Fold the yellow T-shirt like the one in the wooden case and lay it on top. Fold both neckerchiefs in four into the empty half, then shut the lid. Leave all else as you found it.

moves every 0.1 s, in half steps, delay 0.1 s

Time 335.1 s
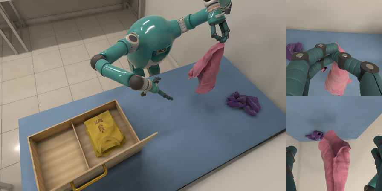C555 R542691399570562535456499590126t500425645i512574647m488574646e447673427 L608630429535562430410501456000t500501641i512498643m488494645e635628517

hold
hold
hold
hold
hold
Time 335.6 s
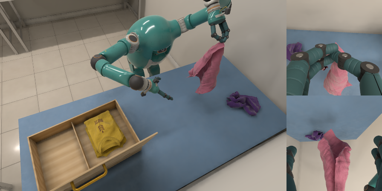C555 R542691399570562535456499590126t500425645i512574647m488574646e447673427 L608630429535562430410501456000t500501641i512498643m488494645e635628517

hold
hold
hold
hold
hold
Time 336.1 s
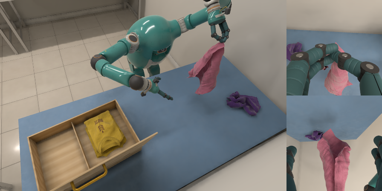C555 R542691399570562535456499590126t500425645i512574647m488574646e447673427 L608630429535562430410501456000t500501641i512498643m488494645e635628517

hold
hold
hold
hold
hold
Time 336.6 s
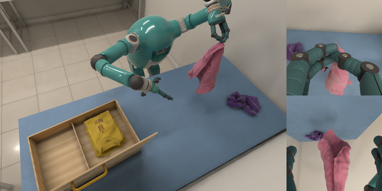C555 R542691399570562535456499590126t500425645i512574647m488574646e447673427 L608630429535562430410501456000t500501641i512498643m488494645e635628517

hold
hold
hold
hold
hold
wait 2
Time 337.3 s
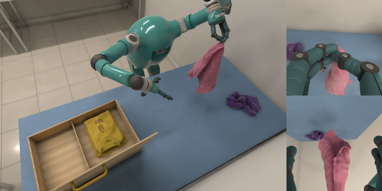C555 R542691399570562535456499590126t500425645i512574647m488574646e447673427 L608630429535562430410501456000t500501641i512498643m488494645e635628517

hold
hold
hold
hold
hold
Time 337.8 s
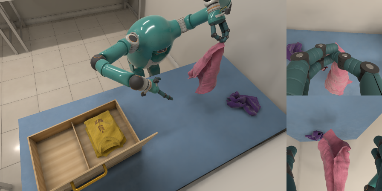C555 R542691399570562535456499590126t500425645i512574647m488574646e447673427 L608630429535562430410501456000t500501641i512498643m488494645e635628517

hold
hold
hold
hold
hold
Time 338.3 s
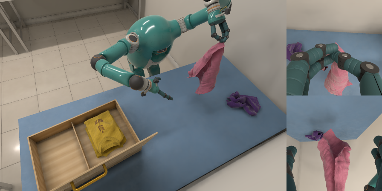C555 R542691399570562535456499590126t500425645i512574647m488574646e447673427 L608630429535562430410501456000t500501641i512498643m488494645e635628517

hold
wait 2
L500500500501502498500
L500502500501506498500
L500502500500508500500e514512498
L500502503499510502500e517516497
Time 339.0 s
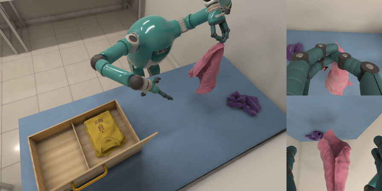C555 R542691399570562535456499590126t500425645i512574647m488574646e447673427 L608630429533562429409502459000t500501641i512498643m488494645e636629517

L500502503500512500500
L500504503500514500500
L499502502500516500500
L499502502500518500500
L499504502500520500500
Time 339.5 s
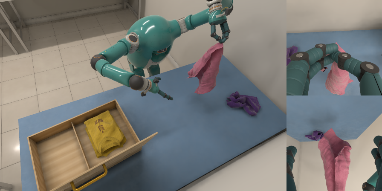C555 R542691399570562535456499590126t500425645i512574647m488574646e447673427 L608631430524562425404502471000t500501641i512498643m488494645e641633518

L500506503500522500500
L500504503500522500500
L499504502500524500500
L498504503500524500500
L500506503500524500500
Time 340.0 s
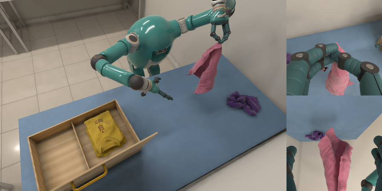C555 R542691399570562535456499590126t500425645i512574647m488574646e447673427 L607632430508562422400502491000t500501641i512498643m488494645e647637521

L500504503500526500500
L500506503500528500500
L499506502500528500500
L499504502500528500500
L497504500500528500500
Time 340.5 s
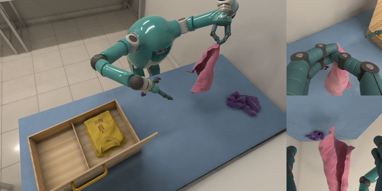C555 R542691399570562535456499590126t500425645i512574647m488574646e447673427 L607634431488562423401502517000t500501641i512498643m488494645e652643522

L497506500499528502500
L497506500500526500500
L497504500500526500500
L496504499500526500500
L496506499500526500500t500482489
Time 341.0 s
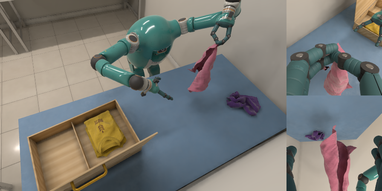C555 R542691399570562535456499590126t500425645i512574647m488574646e447673427 L605635431469562428409501541000t500501640i512498643m488494645e654648520

L496506499500526500500
L496504499500524500500
L496504499500522500500
L497504500500522500500i500515492e499506492
L498504499500520500500
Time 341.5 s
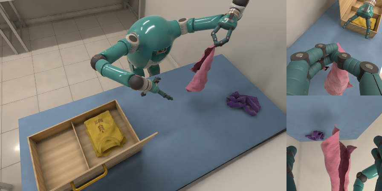C555 R542691399570562535456499590126t500425645i512574647m488574646e447673427 L604636432453562437420501561000t500501641i512498643m488494645e654651517

L497502500498518499500
L496504499500516500500
L497502500500514500500
L498502499500514500500
L498504499500512500500
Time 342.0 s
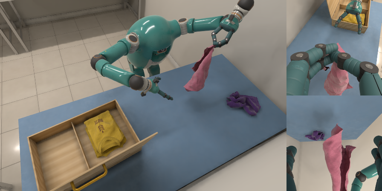C555 R542691399570562535456499590126t500425645i512574647m488574646e447673427 L603637432444562445431502572000t500500641i512498643m488494645e653653514

L498502499500508500500
L500500500500506500500
L500500500500504500500
hold
hold
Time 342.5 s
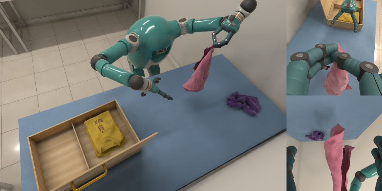C555 R542691399570562535456499590126t500425645i512574647m488574646e447673427 L602638432440562449436501577000t500500641i512498643m488494645e653653512

hold
hold
hold
hold
hold
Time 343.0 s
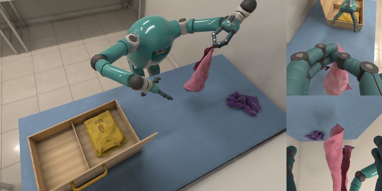C555 R542691399570562535456499590126t500425645i512574647m488574646e447673427 L602638432440562449436501577000t500500641i512498643m488494645e653653512

hold
hold
hold
hold
hold
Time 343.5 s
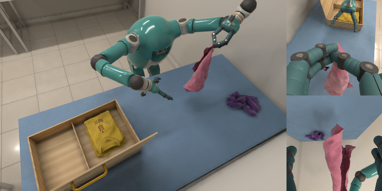C555 R542691399570562535456499590126t500425645i512574647m488574646e447673427 L602638432440562449436501577000t500500641i512498643m488494645e653653512

hold
hold
R500500503500502500500 L500500500500498500500
R504500505503502500500t500501500i500499500m500499500 L500500500500494500500
R507502505503502500500 L503498500500492500500
R507502505503504500500t500501500 L503498500500490500500
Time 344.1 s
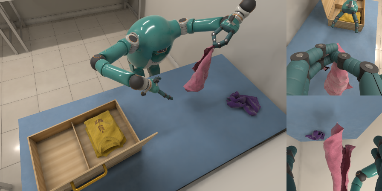C555 R543691400571562535457498590126t500426645i512573647m488573647e447673427 L603637431442562447433501574000t500500641i512498643m488494645e653653513

R507502507503504500500t500504501i500497501m500497501 L504498498500488500500
R509500509504504498500t500503500i500497500m500497500 L504498498500486500500
R511500508504504498500t500506502i500495502m500495502 L504500498500484500500t500482488
R511502508506506499500t500502500i500498500m500498500 L504500498500482500500
R512502511506506499500t500504501i500498501m500497501 L505498496500480500500
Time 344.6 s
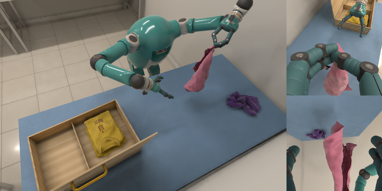C555 R546692402573560534461494592121t500431647i512569648m488569648e446674427 L604637431450562440423501564000t500500641i512498643m488494645e654652516

R513502512506506499500t500510503i500493502m500492502 L505496496500478500500
R513502512506506499500t500500499i500501500m500501500 L504498498500478500500
R515502513506506499500t500507501i500495501m500495501 L505498496500478500500
R515502513506508499500t500496498i500502498m500502498 L505498496500476500500
R515502513507508497500t500500498i500500498m500500498 L505498496500474500500m500519490
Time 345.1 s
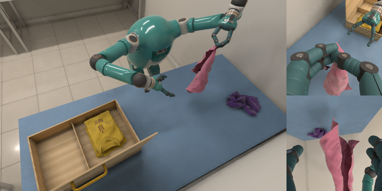C555 R550692406575557533467490594110t500437648i512565649m488564648e445674428 L606637429464562430412501547000t500500641i512498643m488494645e654649519

R517502514507508497500i500501498m500500498 L505498496500474500500
R518502516507508497500t500503499i500498499m500498499e498492503 L505496496500474500500
R518502516507508497500i500496500m500496500 L506498495500472500500
R518502516508508499500t500504500i500496500m500495500 L506498495500472500500
R517504514508508499500i500496500 L506498495500472500500
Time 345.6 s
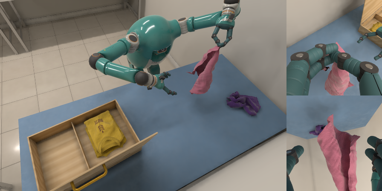C555 R554693410579553531474484595106t500438646i512562647m488561647e444673428 L608636428483562423403501523000t500500641i512498643m488495645e652645521

R518502516507508497500t500504501i500496501m500496501 L503496495500472500500
R517502514507508497500t500515502i500488502m500488502 L503496495500472500500
R517502514507508497500t500502500i500496500m500496500 L503498495501474498500
R517502514507508497500t500499499 L503498495501474498500
R517502514506508499500t500496499i500500499m500500499 L503498495500474500500
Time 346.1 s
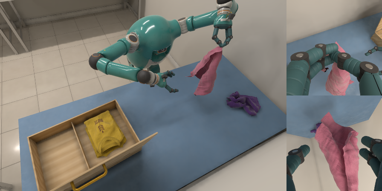C555 R559693414582550528481478596092t500445646i512555648m488553647e444673429 L609635427503562422400502497000t500500641i512498643m488495645e648640519

R517500514506506499500t500500499i500498499 L503498495500476500500
R517500514507506497500t500505500i500496500m500496500 L503498495500476500500e479480495
R515502513507506497500t500517500i500488500m500487500 L503498495500476500500
R513502512506506499500t500502500i500499500m500499500 L502496497500478500500
R512500511506506499500t500506500i500495500m500496500 L502496497500480500500
